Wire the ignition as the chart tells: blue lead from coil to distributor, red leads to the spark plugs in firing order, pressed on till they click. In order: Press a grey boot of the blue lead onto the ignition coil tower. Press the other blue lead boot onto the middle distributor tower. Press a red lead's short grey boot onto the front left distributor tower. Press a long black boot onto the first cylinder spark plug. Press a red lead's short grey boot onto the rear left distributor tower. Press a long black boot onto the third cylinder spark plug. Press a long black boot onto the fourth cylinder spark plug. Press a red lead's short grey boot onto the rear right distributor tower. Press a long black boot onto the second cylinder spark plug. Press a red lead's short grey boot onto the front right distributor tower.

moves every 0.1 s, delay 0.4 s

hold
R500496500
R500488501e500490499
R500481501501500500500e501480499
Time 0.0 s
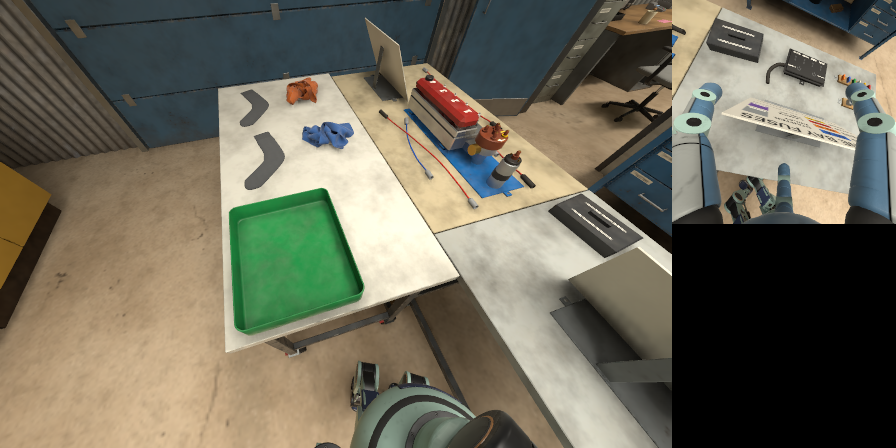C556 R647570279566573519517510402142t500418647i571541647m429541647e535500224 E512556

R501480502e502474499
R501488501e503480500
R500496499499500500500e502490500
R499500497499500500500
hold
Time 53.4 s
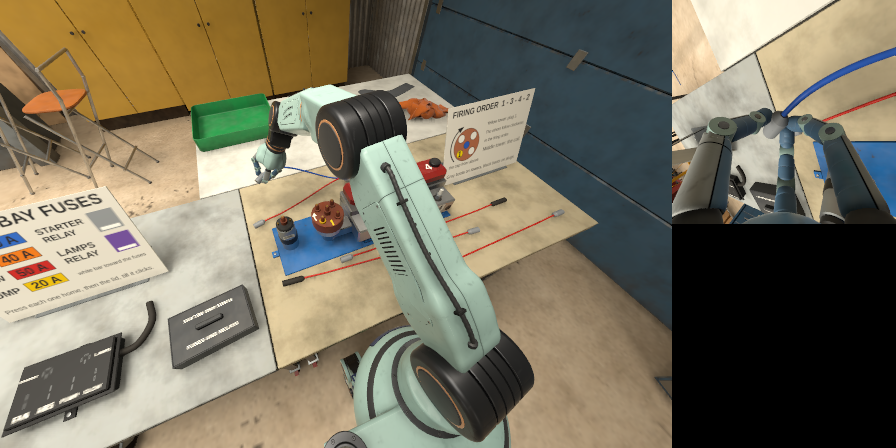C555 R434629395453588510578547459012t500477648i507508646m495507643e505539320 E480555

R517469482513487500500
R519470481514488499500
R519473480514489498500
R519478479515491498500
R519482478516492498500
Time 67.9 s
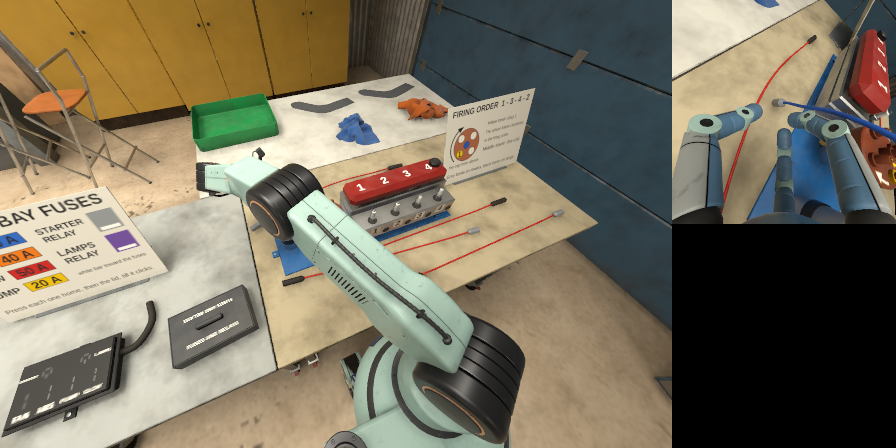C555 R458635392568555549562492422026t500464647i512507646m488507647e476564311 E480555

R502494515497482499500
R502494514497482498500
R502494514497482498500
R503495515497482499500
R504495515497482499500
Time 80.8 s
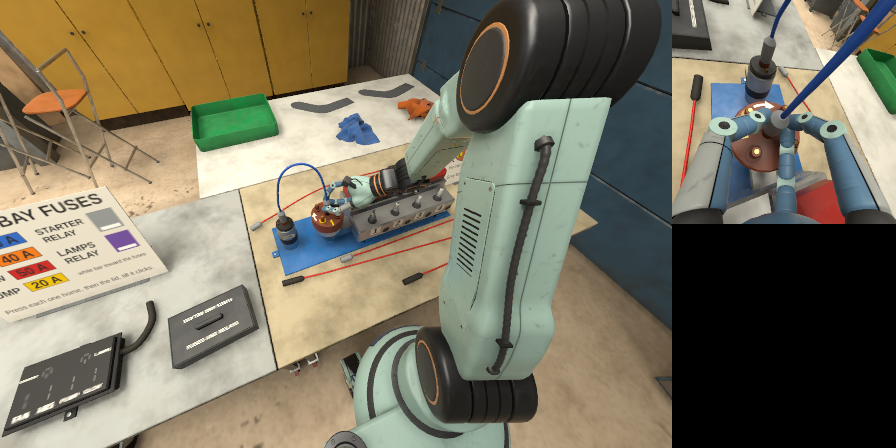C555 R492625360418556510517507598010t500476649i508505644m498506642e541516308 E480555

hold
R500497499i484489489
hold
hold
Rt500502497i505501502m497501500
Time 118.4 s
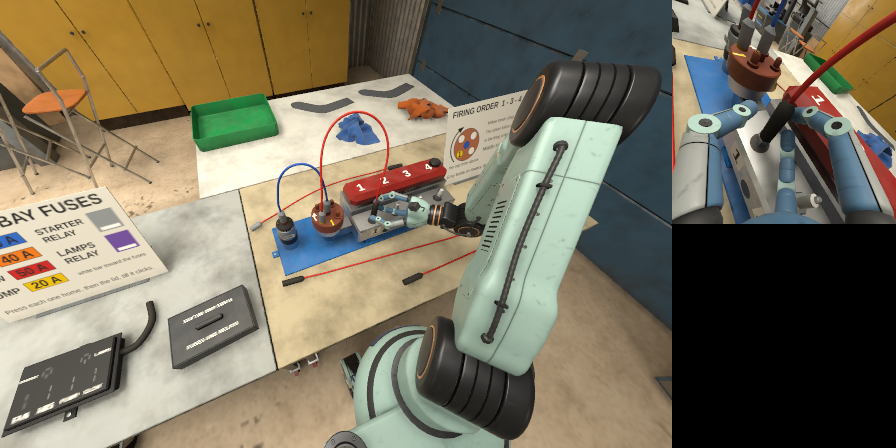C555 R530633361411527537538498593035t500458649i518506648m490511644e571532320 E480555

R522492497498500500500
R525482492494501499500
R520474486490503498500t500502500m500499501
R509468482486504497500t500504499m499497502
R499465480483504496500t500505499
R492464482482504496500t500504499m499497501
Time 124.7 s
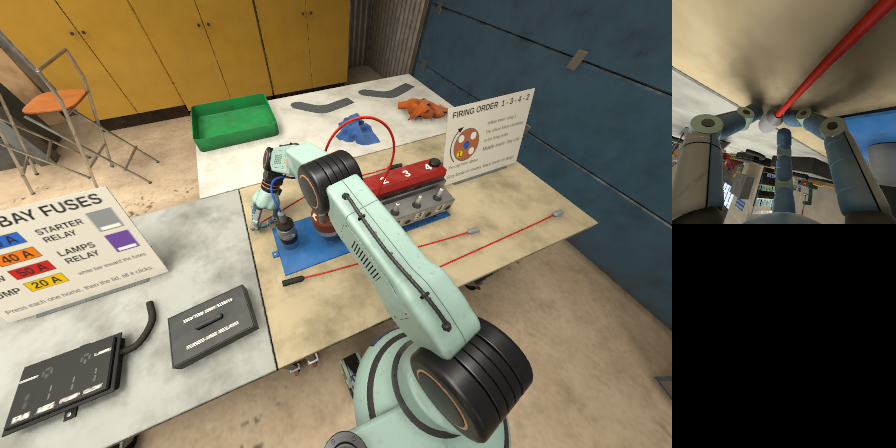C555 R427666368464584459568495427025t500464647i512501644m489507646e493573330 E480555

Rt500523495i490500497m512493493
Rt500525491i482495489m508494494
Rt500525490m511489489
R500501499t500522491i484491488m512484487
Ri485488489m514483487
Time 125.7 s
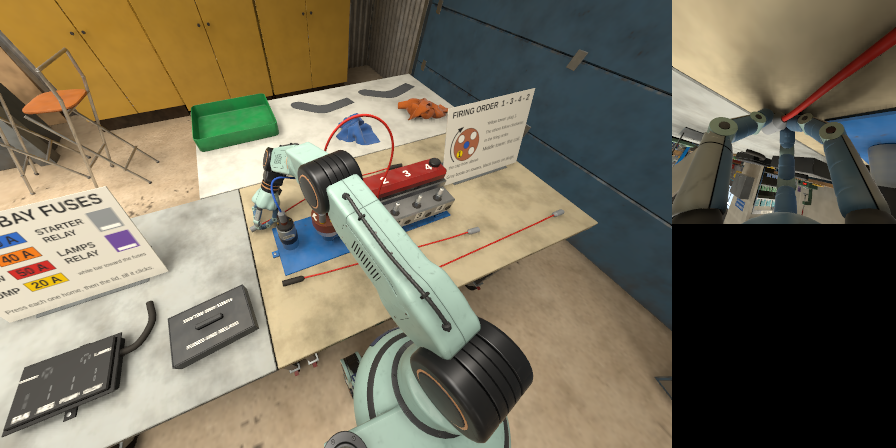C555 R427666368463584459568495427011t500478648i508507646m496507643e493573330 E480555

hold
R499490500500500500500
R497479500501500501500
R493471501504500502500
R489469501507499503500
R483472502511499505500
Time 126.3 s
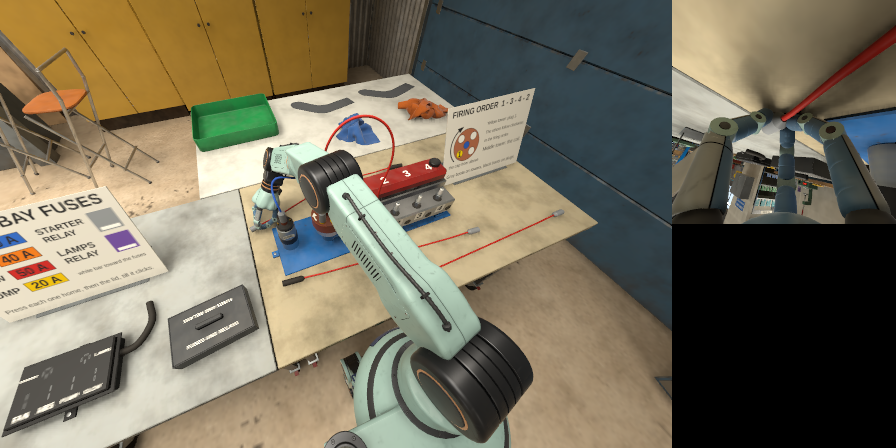C555 R427666368463584459568495427011t500477648i508506646m496507643e493572329 E480555

R479479502514500506500
R478482501515500507500
R479484501516500507500
R481485500516501507500
R483486500516501506500
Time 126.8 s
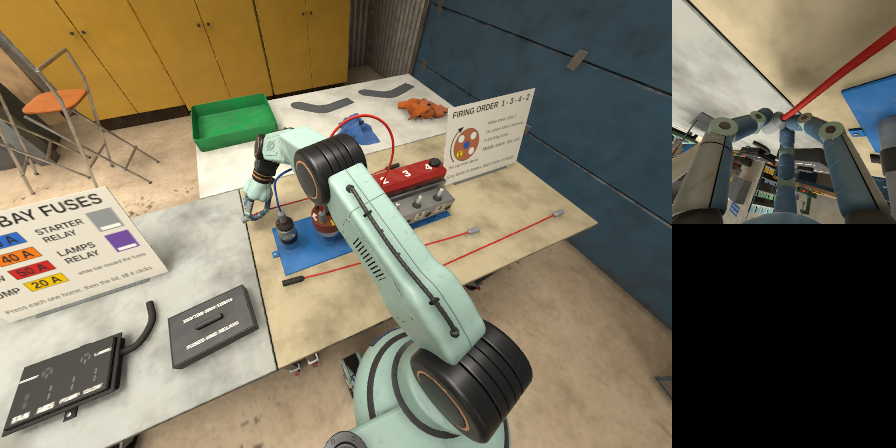C555 R420651369458586471569509428011t500477649i508506646m496507643e493557324 E480555

R485488499516501506500
R488490499516501506500
R491491499516501505500
R494492499517502503500
R498494499517503501500
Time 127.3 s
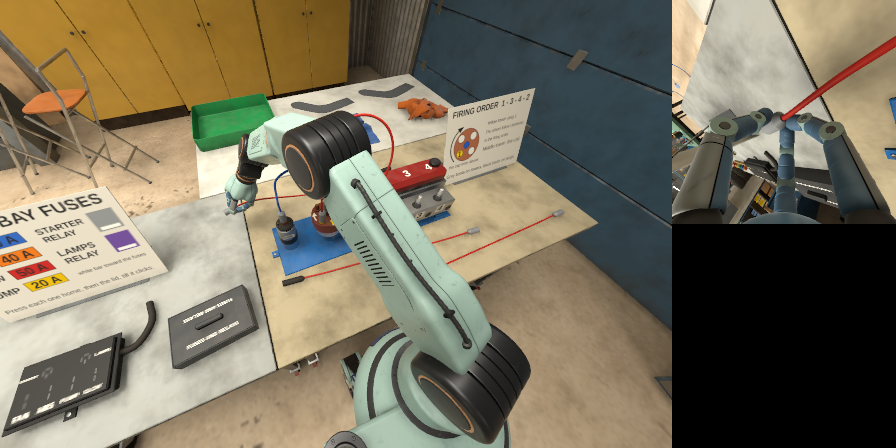C555 R410642370448585497566538435011t500477649i508506646m496507643e493544315 E480555

R503495499516504500500
R507497499516505499500
R511498499516506497500
R515498499516507495500
R520498500516507494500
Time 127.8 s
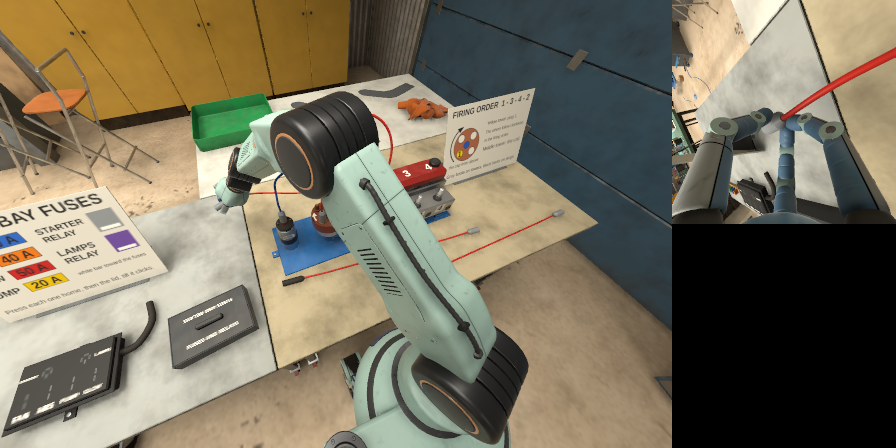C555 R407638370444578528561562450011t500477649i508506646m496507643e493535307 E480555

R524497500514508492500
R527495502512510491500
R530494504509511489500
R529491506506512488500
R528490507502513487500
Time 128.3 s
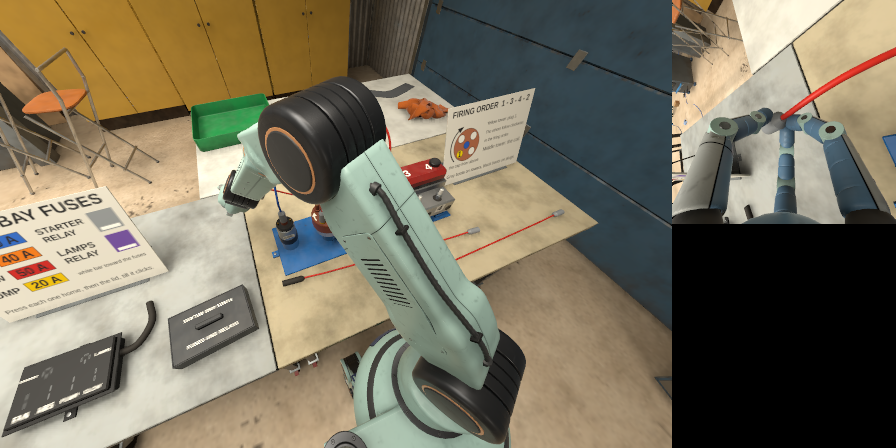C555 R415636371454571553561569461011t500477649i508506646m496507643e493529300 E480555

R527489507499513487500
R525488506497513487500
R524488505496513487500
R523488504495513488500
R521490503494513489500
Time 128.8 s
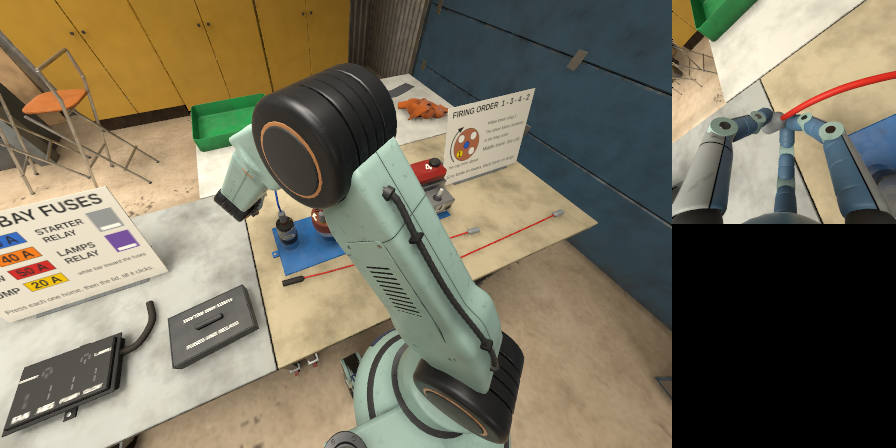C555 R433631374484571568567559455011t500477649i508506646m496507643e495525296 E480555

R521491502494514489500
R521492501494515490500
R520493499495515490500
R519494497496516490500
R518496496496516491500
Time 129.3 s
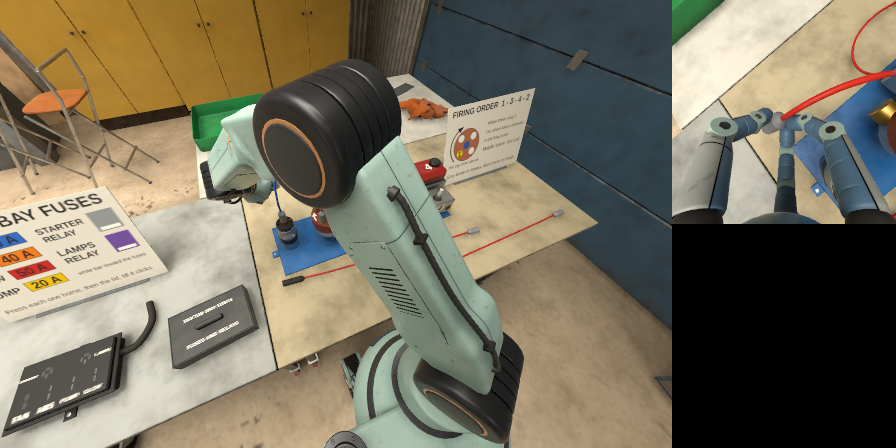C555 R447625375516577561565539434011t500477649i508506646m496507643e494526296 E480555

R518496496496515491500
R518497495496515491500
R517497494496516491500
R516497492496516491500
R516497491496516491500
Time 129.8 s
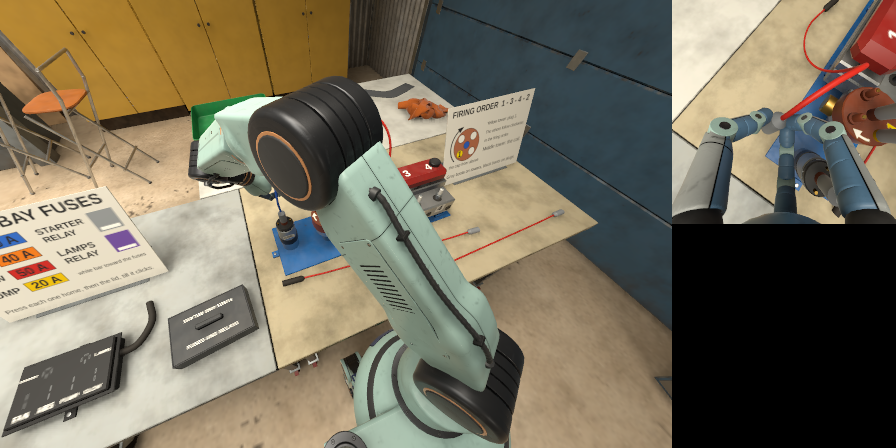C555 R459621373546577545548521415011t500477649i508506646m496507643e491531300 E480555

R515497491497516490500
R514497490497516490500
R512497489497515491500
R512497489497515492500
R511498489497514492500
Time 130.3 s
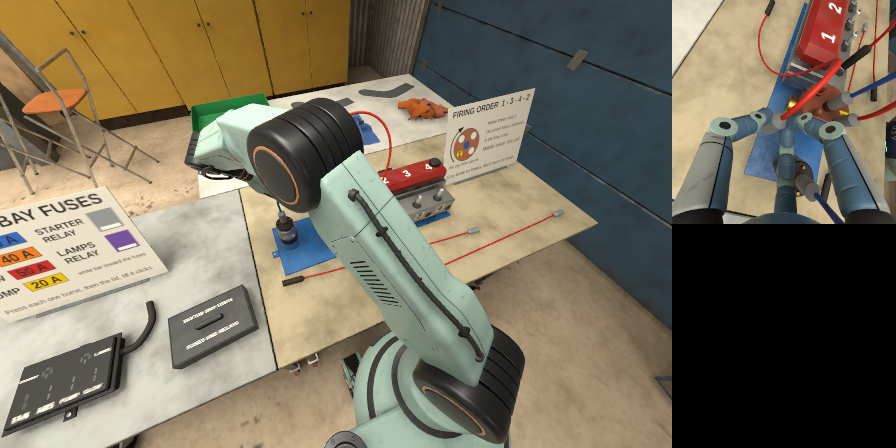C555 R469619368568569522523509403011t500477649i508506646m496507643e487540305 E480555

R509498491497512493500
R506498492497510494500
R504499494498507495500
R503500496499504497500
R502500499500502499500
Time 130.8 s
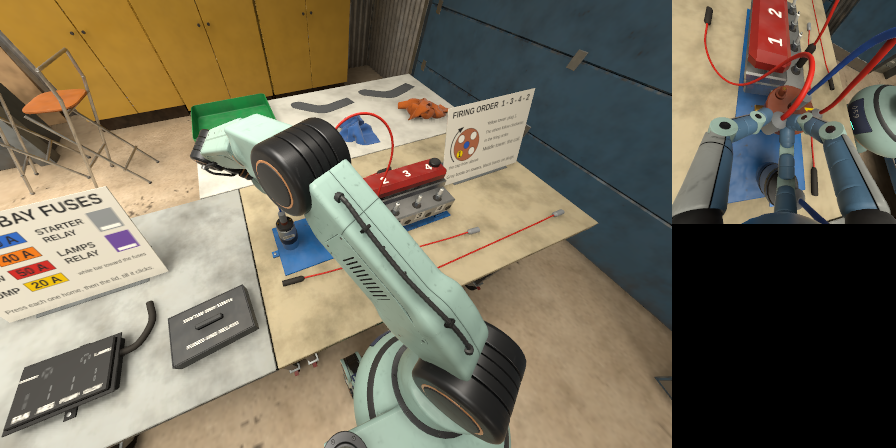C555 R475617361582558498497502400011t500477649i508506646m496507643e485547310 E480555

hold
R500500500
hold
hold
hold
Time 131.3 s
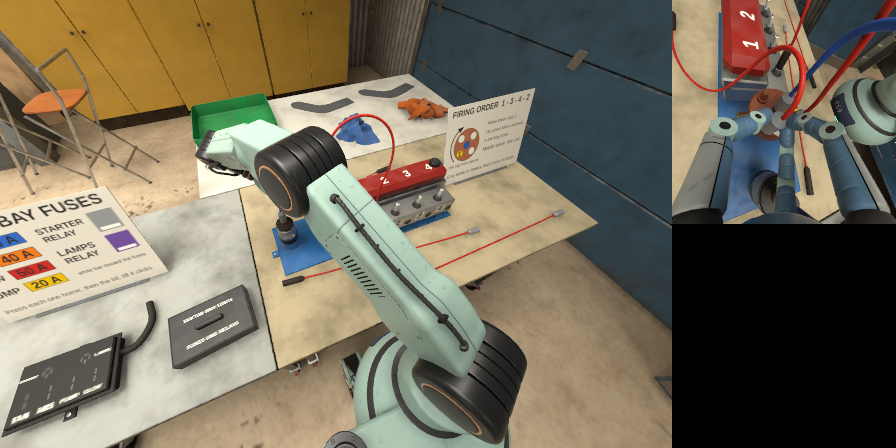C555 R477616359584553489487500401011t500477649i508506646m496507643e484550311 E480555

R508501500497501501500
R515503499494502502500
R512505500495503502500
R505507500497503501500
R501509500499502500500
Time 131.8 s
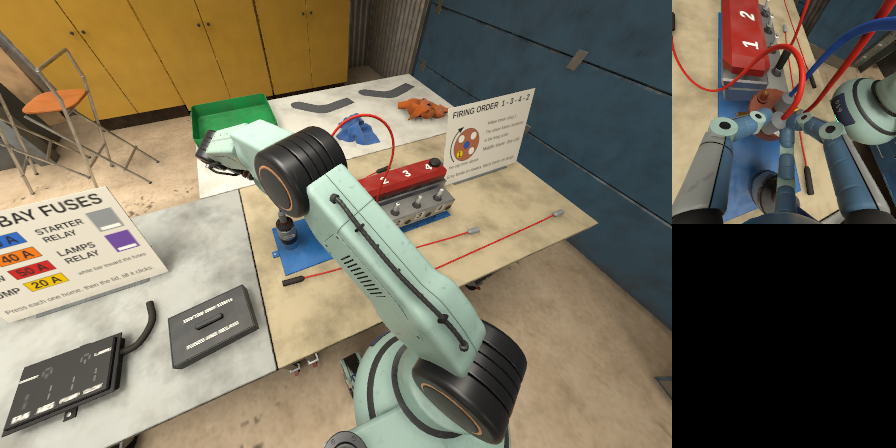C555 R477616358584553489487499401011t500477649i508506646m496507643e485549312 E480555

R500509500500502500500
R500509501500502500500
R501510501500502500500
R501511500
R501510499500499500500
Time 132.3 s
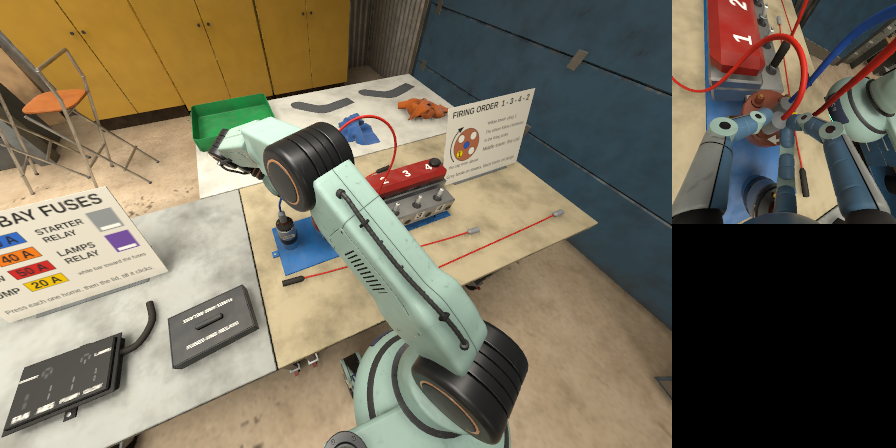C555 R481619358582554481482493402011t500477649i508506646m496506643e486551314 E480555

R501509498500493500500
R502509497499487500500
R502509496499484500500
R502508497499486501500
R502508498499498501500
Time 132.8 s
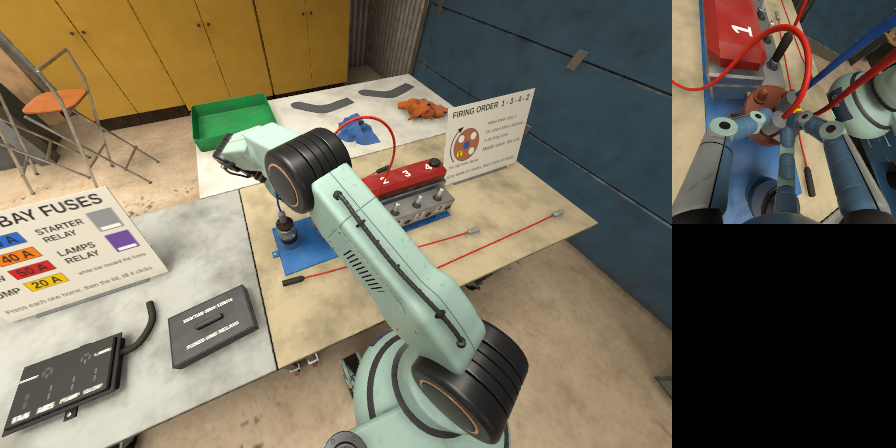C555 R481623359582554482482494402011t500477649i510505646m498506642e486552314 E480555

R502508500499509501500
R502509502498514501500
R502509501498513500500
R502508499498503500500
R503508497499492500500
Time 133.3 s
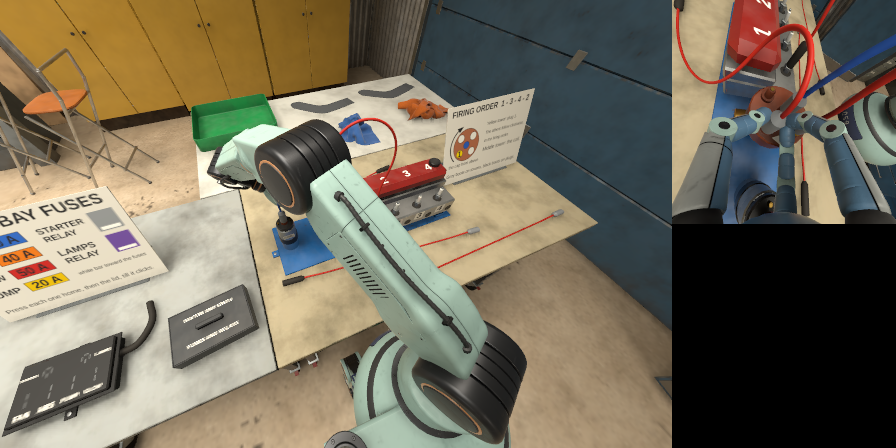C555 R481624358584554494496494400011t500475649i510504645m499505642e485549312 E480555

R503507497499492501500
hold
hold
hold
hold
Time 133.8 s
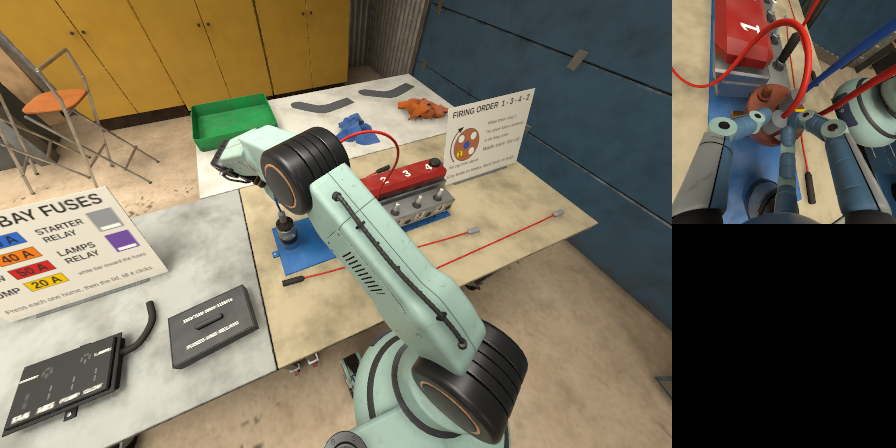C555 R481624358584554489491495401012t500475649i511504645m500505641e485550313 E480555

hold
hold
hold
hold
hold
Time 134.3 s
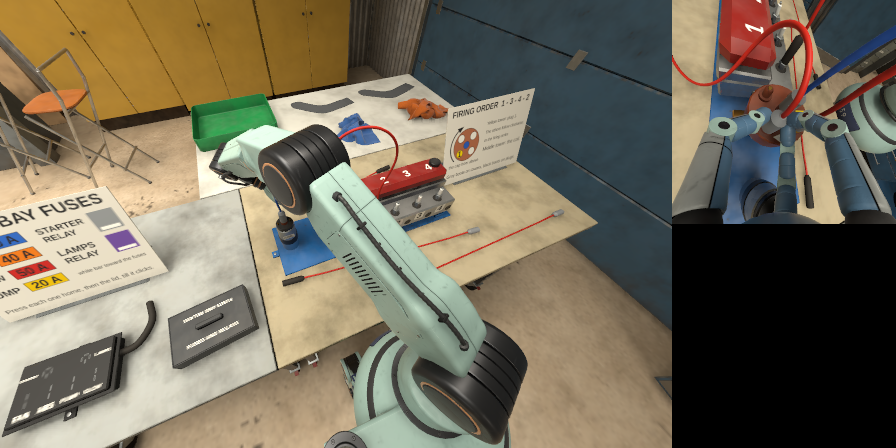C555 R481624358584554490492494401012t500475649i511504645m500505641e485550312 E480555

hold
hold
hold
hold
hold
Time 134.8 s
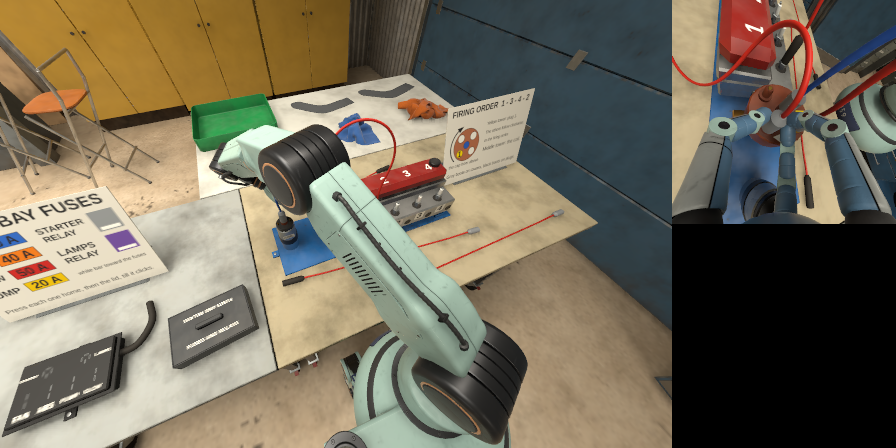C555 R481624358584554490492494401012t500475649i511504645m500505641e485550312 E480555

R502501499
R501495499
R501495499
hold
hold
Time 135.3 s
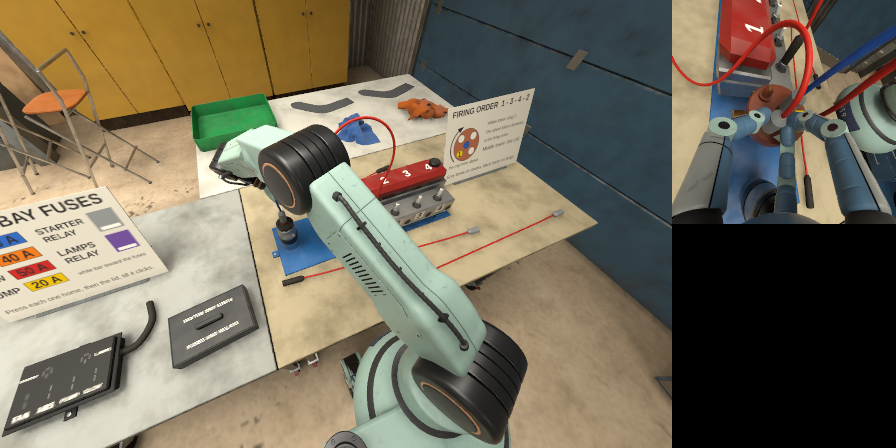C555 R481624358584554490492494401012t500475649i510504645m499505642e485550312 E480555

Rt500504497i502501499m497500500
Rt500485498i507504499m488507503
Rt500488497i509504499
Rt500485497i504502500m488508503
Rt500492499i499500502m496501502
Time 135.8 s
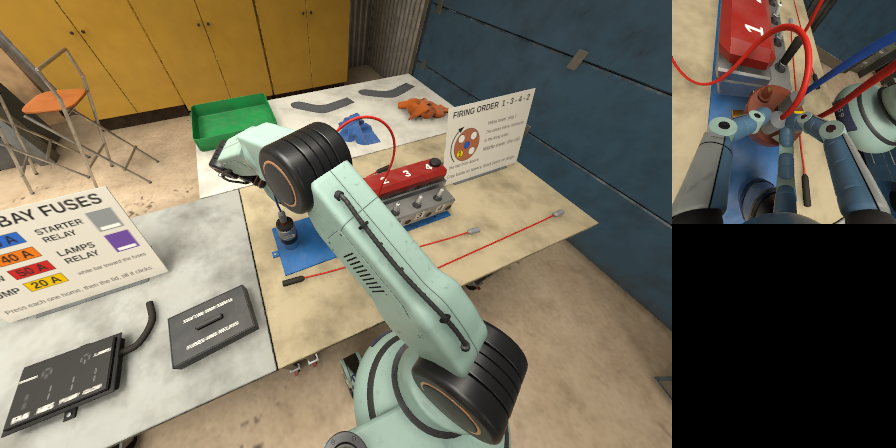C555 R481623358583554489492493401012t500475649i509505645m497505643e486549312 E480555

Rt500499501m501497501
Rt500504501i497499502m504495500
Rm504496500
Rt500503500
hold
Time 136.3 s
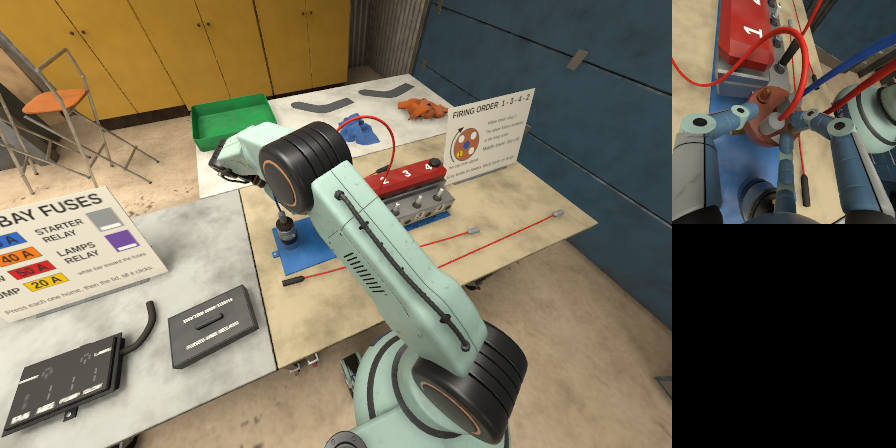C555 R481623358583554489492493401035t500459646i514507645m485511647e486549312 E480555

Rm500499500
hold
R499499500
R495490501
R490481503500499500500
R486478510501494500500
R485480518501490499500
R490486520501486497500
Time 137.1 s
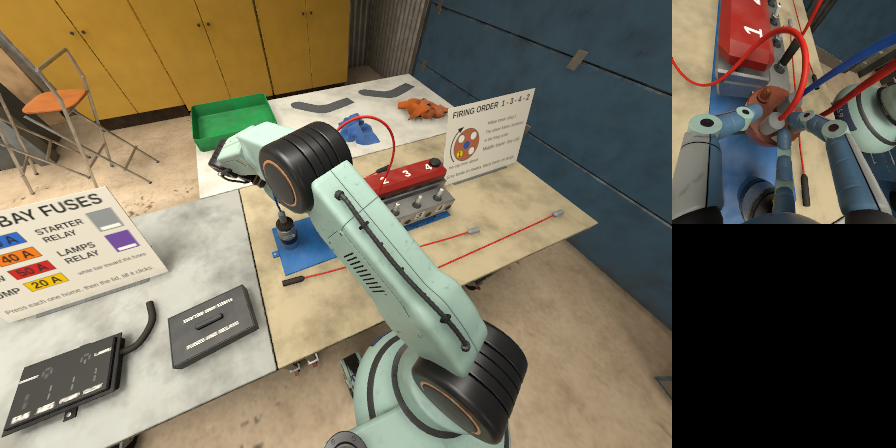C555 R481622358583554489492493401026t500464647i512507646m488507647e486549312 E480555

R495491520501483496500
R498492518501482496500
R498492518501482495500
R498491519501482495500
R498490519500482495500
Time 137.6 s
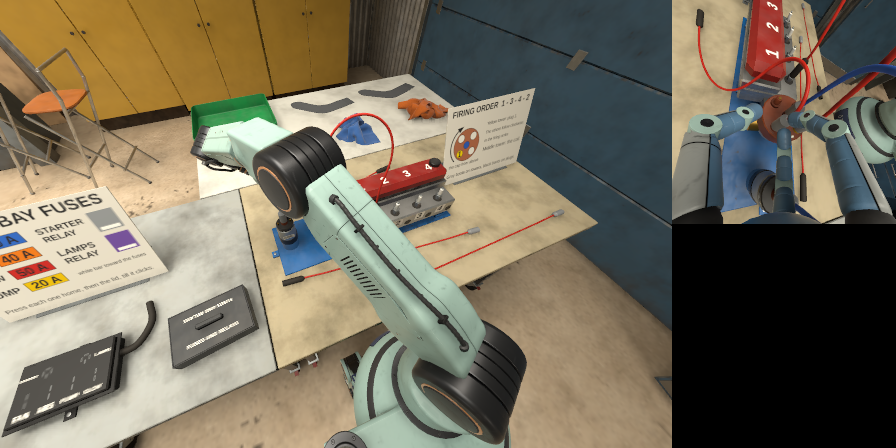C555 R475612366585552504509494401026t500464647i512507646m488507647e483549310 E480555

R498489519500482495500
R499489518501482495500
R499488518501482495500
R499488517500482495500
R499488517500483495500
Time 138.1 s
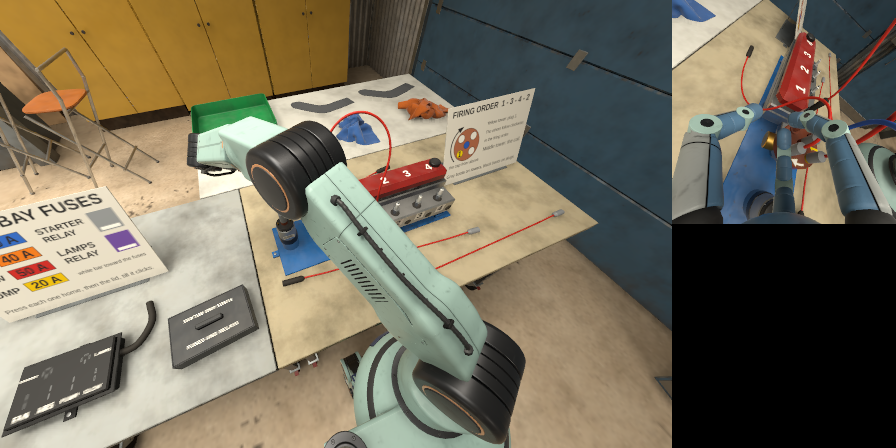C555 R474607377583545532540491409026t500464647i512507646m488507647e484544306 E480555

R499487518500483495500
R500487517500482495500
R501487516500482495500
R501486515500483495500
R501486515500483494500
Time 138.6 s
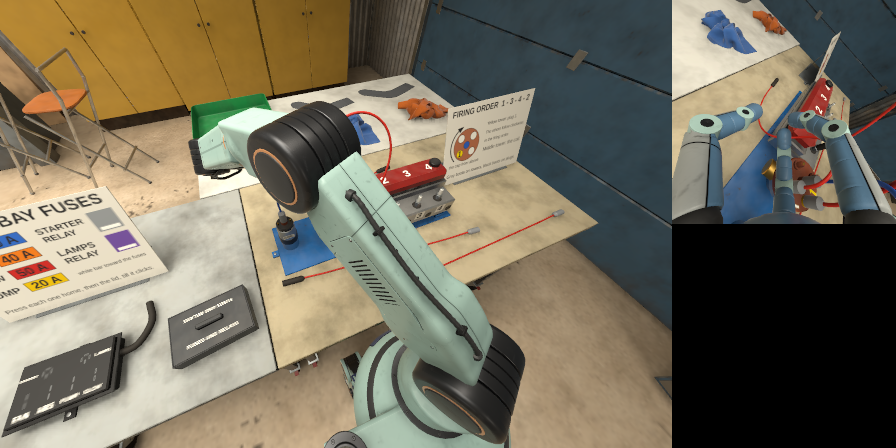C555 R473600388572538558567486427026t500464647i512507646m488507647e489536303 E480555

R501487515499483494500
R501487515499483495500
R502487515499482495500
R502487514499482495500
R502488513499483495500
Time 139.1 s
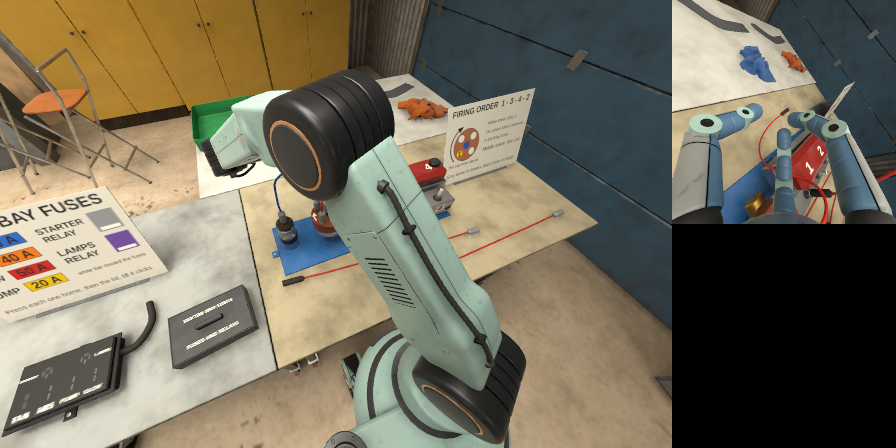C555 R473593398553532579585478452026t500464647i512507646m488507647e497526300 E480555

R503488512499483494500
R503488513499483494500
R504489512499483494500
R505490512498483494500
R505491511498483494500
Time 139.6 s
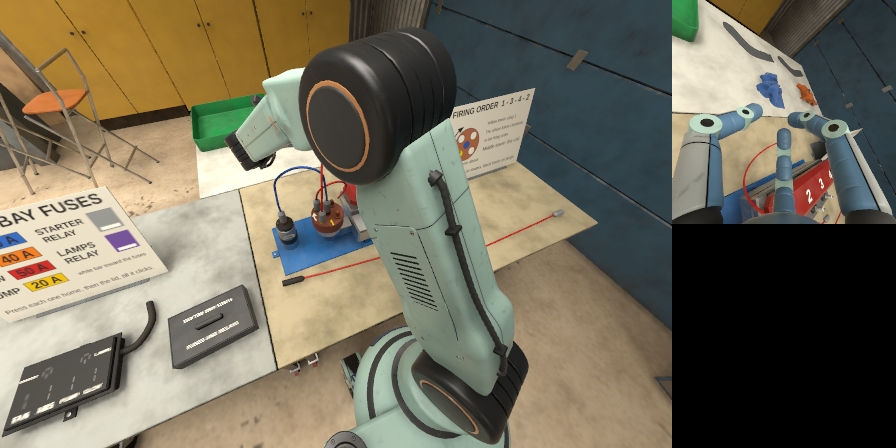C555 R473586407527530591593467483026t500464647i512507646m488507647e508518297 E480555

R505492511497483493500
R505492511497483493500
R506493510497484493500
R506493509496484493500
R507495509495485492500
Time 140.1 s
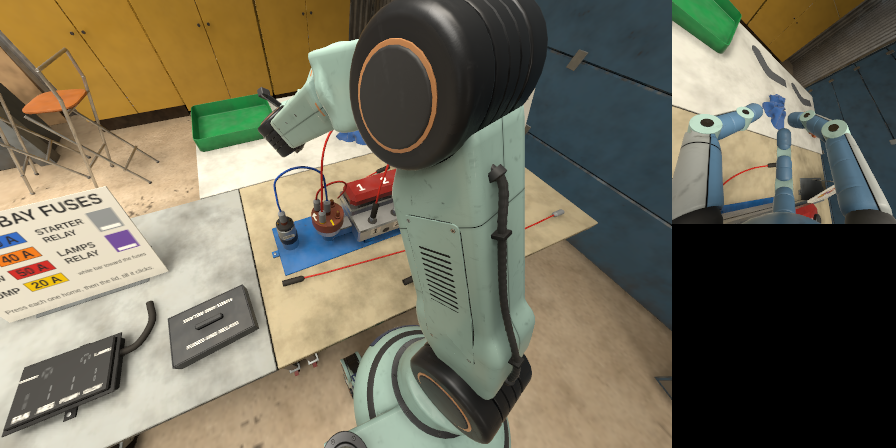C555 R474581413500532595589456514026t500464647i512507646m488507647e518513295 E480555

R508495509494485491500
R510498509494485491500
R511499508494486491500
R511501508493486491500
R509502507493485491500
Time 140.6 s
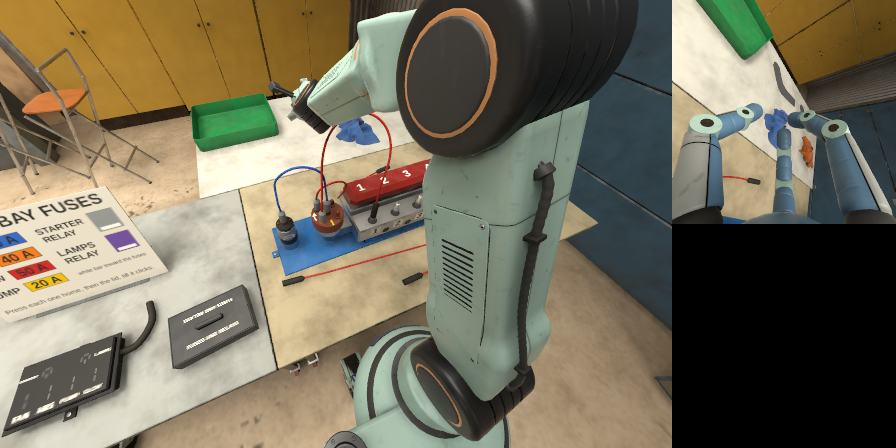C555 R477578419478541588573447543026t500464647i512507646m488507647e525511295 E480555

R510504507494485490500
R511506506494486490500
R512508506494487489500
R512509505494488488500
R510509505494489486500
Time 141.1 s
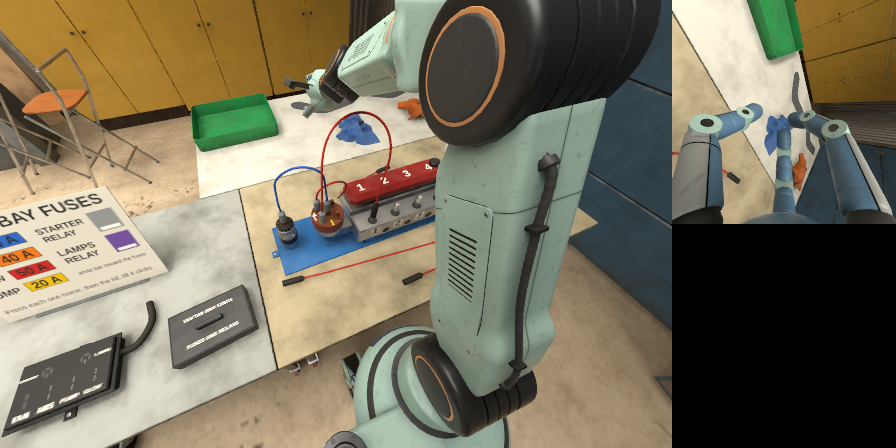C555 R482578423464557574548443567026t500464647i512507646m488507647e530512299 E480555

R509509505494490486500
R509510504493491485500
R509511503494491485500
R508511503494492485500
R507511503494493484500
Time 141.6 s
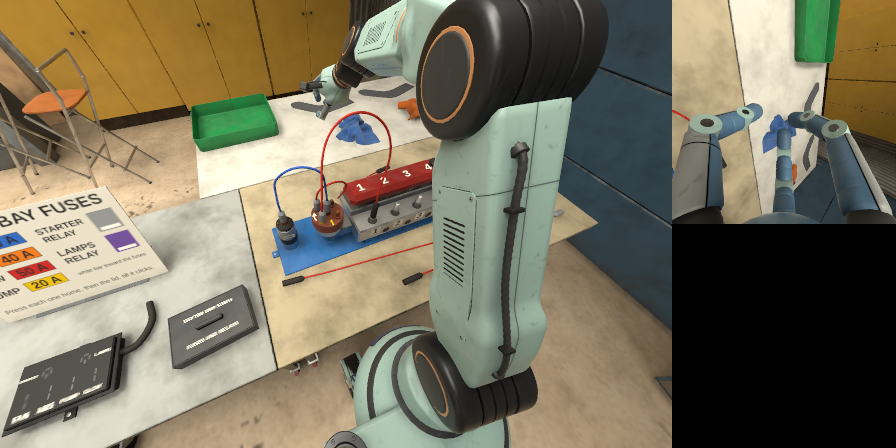C555 R487583425463573557516444582026t500464647i512507646m488507647e530518308 E480555

R505511503495493484500
R505510503495493484500
R505511503494493483500
R505511502495494483500
R504512502495494483500
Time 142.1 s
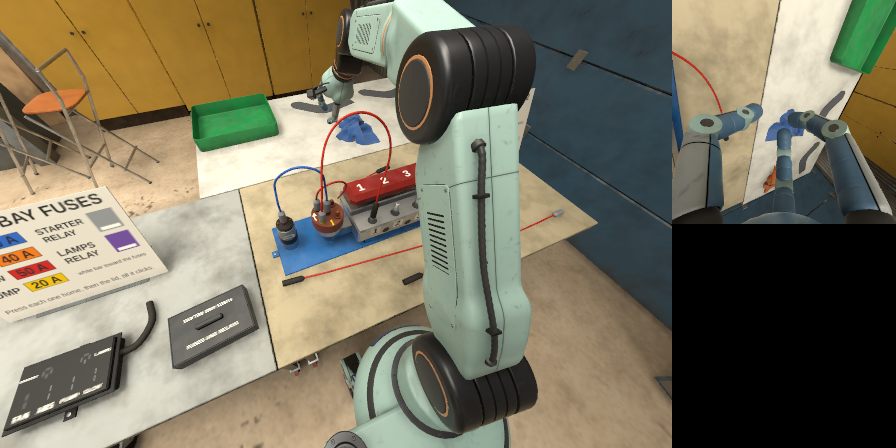C555 R492590427479588543487454588026t500464647i512507646m488507647e527526317 E480555

R504511501495494483500
R503511501496494483500
R503511501496495483500
R503511500496495485500
R503510500496496487500
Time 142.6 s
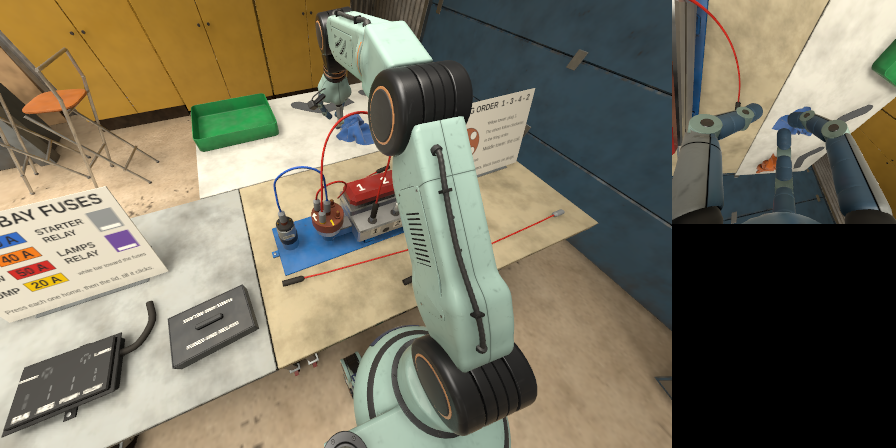C555 R496596428503595532463471588026t500464647i512507646m488507647e520538325 E480555

R503507500497497489500
R501506500498498491500
R501503500499499495500
hold
hold
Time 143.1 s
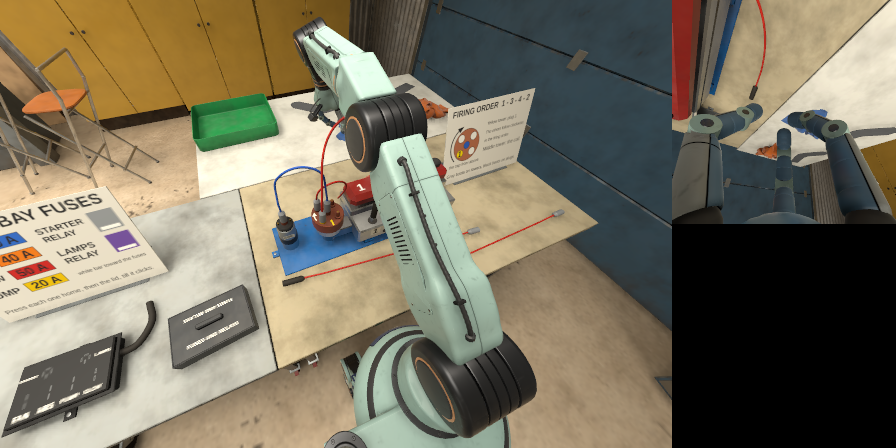C555 R498602428527593526449490586026t500464647i512507646m488507647e513550331 E480555

hold
hold
B500499500
B500495500
R500500500 B500490500
B500485500
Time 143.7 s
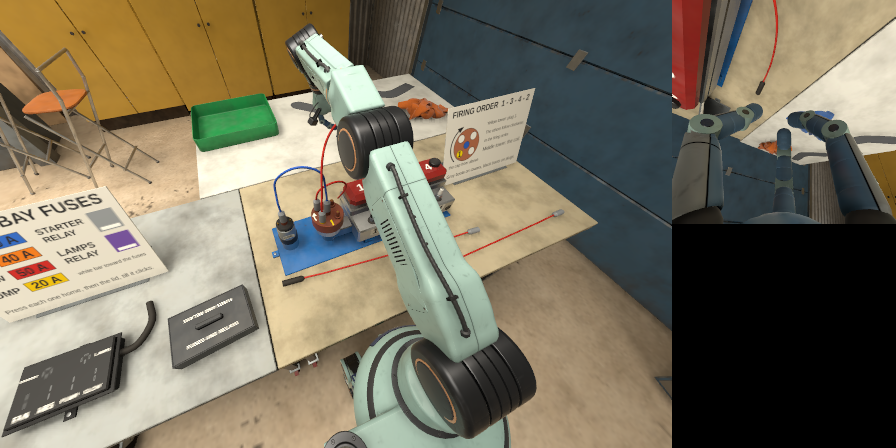C555 R499603428532591525447495585026t500464647i512507646m488507647e512552332 E480555

B500481500
B501476500
B501473500
B501470500
B501468500
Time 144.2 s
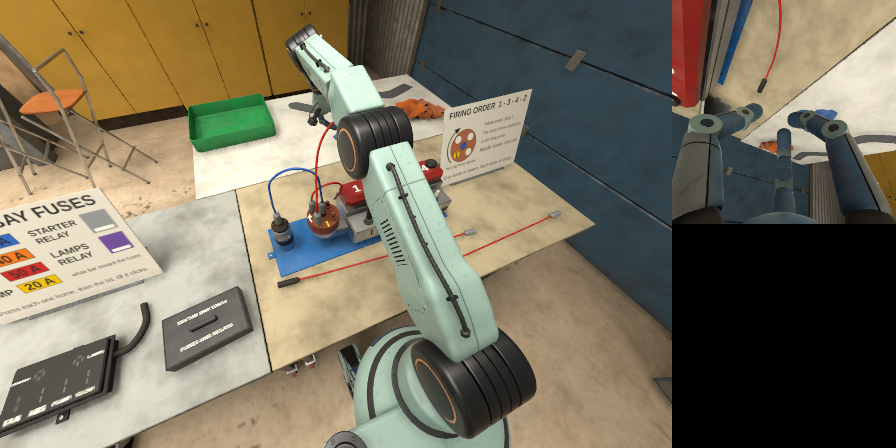C555 R499603428532591525448495585026t500464647i512507646m488507647e510552331 E480555

B501465500
B501464500
B501464500
B501465500
B501465500
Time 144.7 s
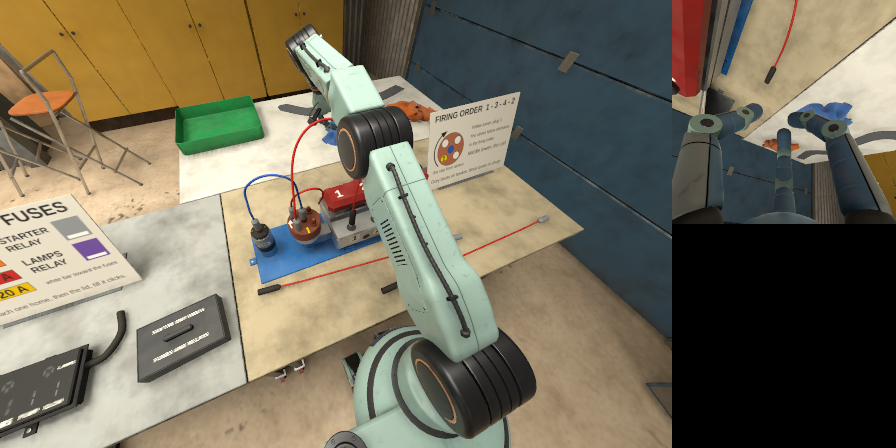C555 R499603428532591525447495585026t500464647i512507646m488507647e512552332 E480555

B501467500
B501470500
B501473500
B501477500
B500481500
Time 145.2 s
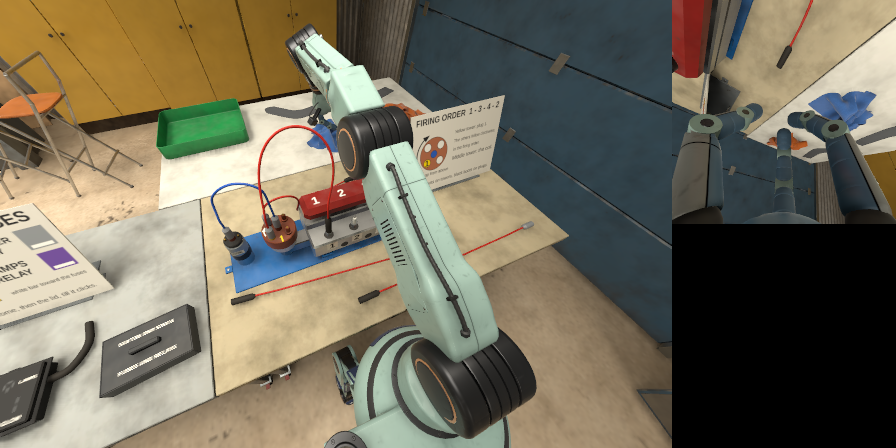C555 R499603428532591525447495585026t500464647i512507646m488507647e511552331 E480555

B500485500
B500490500
B500495500
hold
hold
